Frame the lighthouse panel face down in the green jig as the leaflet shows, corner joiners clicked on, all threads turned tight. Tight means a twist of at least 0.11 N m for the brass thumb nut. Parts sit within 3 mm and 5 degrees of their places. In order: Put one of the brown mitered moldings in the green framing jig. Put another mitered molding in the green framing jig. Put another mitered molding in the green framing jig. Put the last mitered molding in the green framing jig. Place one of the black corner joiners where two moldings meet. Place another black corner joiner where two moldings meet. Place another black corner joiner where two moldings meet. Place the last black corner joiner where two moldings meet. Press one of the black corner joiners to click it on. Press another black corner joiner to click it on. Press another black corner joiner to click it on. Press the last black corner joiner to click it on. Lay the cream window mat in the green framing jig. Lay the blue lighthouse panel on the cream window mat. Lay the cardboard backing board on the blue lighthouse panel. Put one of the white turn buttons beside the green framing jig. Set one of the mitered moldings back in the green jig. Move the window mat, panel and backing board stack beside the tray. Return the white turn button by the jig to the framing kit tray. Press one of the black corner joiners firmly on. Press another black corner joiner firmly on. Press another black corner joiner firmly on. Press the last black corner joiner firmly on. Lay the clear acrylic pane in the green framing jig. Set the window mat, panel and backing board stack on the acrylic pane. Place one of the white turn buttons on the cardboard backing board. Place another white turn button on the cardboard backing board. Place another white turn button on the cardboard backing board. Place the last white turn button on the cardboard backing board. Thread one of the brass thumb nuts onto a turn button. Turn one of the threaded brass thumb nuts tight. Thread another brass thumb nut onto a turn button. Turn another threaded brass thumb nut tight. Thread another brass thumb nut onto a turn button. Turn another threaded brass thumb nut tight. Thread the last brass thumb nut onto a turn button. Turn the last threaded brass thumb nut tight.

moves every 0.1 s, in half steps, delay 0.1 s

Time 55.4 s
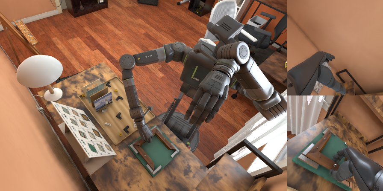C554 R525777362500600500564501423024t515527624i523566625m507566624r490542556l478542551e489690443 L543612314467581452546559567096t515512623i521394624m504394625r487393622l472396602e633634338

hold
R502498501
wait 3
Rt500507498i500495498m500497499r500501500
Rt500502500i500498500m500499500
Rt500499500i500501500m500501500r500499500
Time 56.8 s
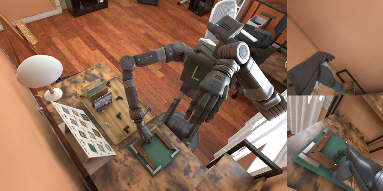C554 R525779361500600500564500423034t515523624i524571625m507571624r490541556l478542551e489691442 L543612314467581452546559567096t515512623i521394624m504394625r487393622l472396602e633634338

Ri500501500r500499506l501497503
Rt500499500m500500501l501498505
Rl500499503
Rr500500502l500500502
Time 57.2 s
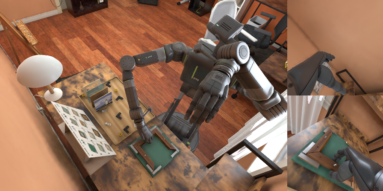C554 R525779361500600500564500423035t515522624i524572625m507572625r490540562l478539556e489691442 L543612314467581452546559567096t515512623i521394624m504394625r487393622l472396602e633634338

Rr500500502l500500502
Rr500500502
Rr500500502l501500502
R502480501r500500502
R502446501l500500502e493462508
R499428513500492500500t500499500i500501500m500501500
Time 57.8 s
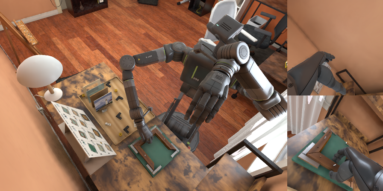C554 R524775362500600500564500423035t515521624i524572625m507572625r490540566l479539559e489689443 L543612314467581452546559567096t515512623i521394624m504394625r487393622l472396602e633634338

R494438534500478500500l500500501
R487466552500468500500
R483484559500464500500
R484496561500462500500
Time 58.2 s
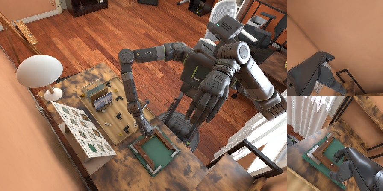C554 R522767370499600500577500436037t515521624i524573625m507573625r490540566l479539560e486687452 L543612314467581451546559567096t515512623i521394624m504394625r487393622l472396602e633634338

R484498561502462501500
R486500559502462501500
R484498561500462500500e497498524
R484498561501462498500
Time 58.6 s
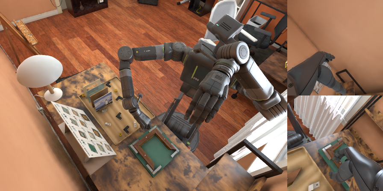C554 R519767382499600499591500458037t515521624i524573625m507573625r490540566l479539560e486688459 L543612314467581452546559567096t515512623i521394624m504394625r487393622l472396602e633634338

R483498559502462501500
R483498559502462501500
R484498561500460500500
R484498561501460498500
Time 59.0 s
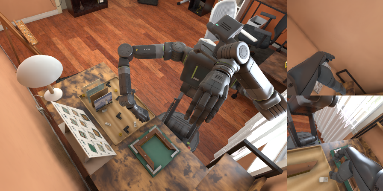C554 R515767393499600499598500481037t515521624i524573625m507573625r490540566l479539560e485687463 L543612314467581452546559567096t515512623i521394624m504394625r487393622l472396602e633634338

R484500561502462501500
R484500561502464501500
R484498561502462501500
R484498558502462501500
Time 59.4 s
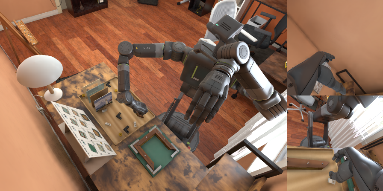C554 R511767406500600499599500511037t515521624i524573625m507573625r490540566l479539560e486687470 L543612314467581452546559567096t515512623i521394624m504394625r487393622l472396602e633634338

R484498561502462501500e500488518
R484498561502462501500
R484498561500462500500
R488508550501466498500
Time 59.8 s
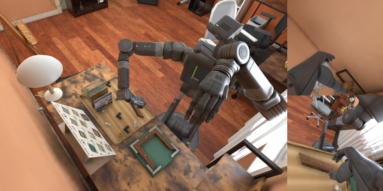C554 R507767418500600499593501537037t515521624i524573625m507573625r490540566l479539560e486685474 L543612314467581452546559567096t515512623i521394624m504394625r487393622l472396602e633634338

R493530536503476500500
R497534519502488501500
R499520507
hold
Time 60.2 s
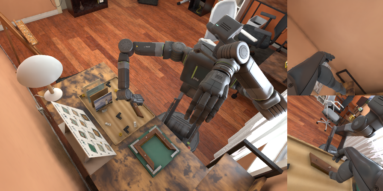C554 R506772424500600500588500547037t515521624i524573625m507573625r490540566l479539560e486687475 L543612314467581452546559567096t515512623i521394624m504394625r487393622l472396602e633634338

R503498500
hold
R503500500
R503516500
R503534500
R503540500
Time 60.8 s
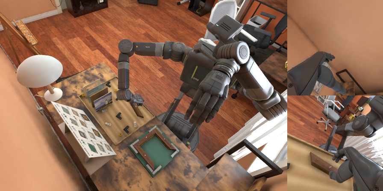C554 R506775424500600500588500547037t515521624i524573625m507573625r490540566l479539560e486689473 L543612314467581451546559567096t515512623i521394624m504394625r487393622l472396602e633634338

R503536500
R503528500
R503518500
R503508500
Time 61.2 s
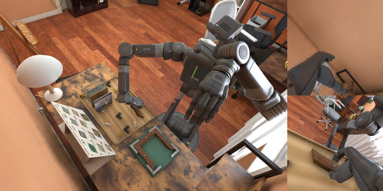C554 R506782423500600500588500547037t515521624i524573625m507573625r490540566l479539560e486692471 L543612314467581452546559567096t515512623i521394624m504394625r487393622l472396602e633634338

hold
hold
Rt500503500i500497500m500497500
Rt500505500i500495500m500495500
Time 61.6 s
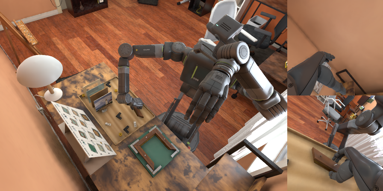C554 R506783423500600500588500547037t515521624i524573625m507573625r490540566l479539560e486692471 L543612314467581451546559567096t515512623i521394624m504394625r487393622l472396602e633634338

Ri500495500m500495500
Rt500504500i500495500m500494500
Rt500504500i500495500m500494500
Rt500501500i500494500m500499500
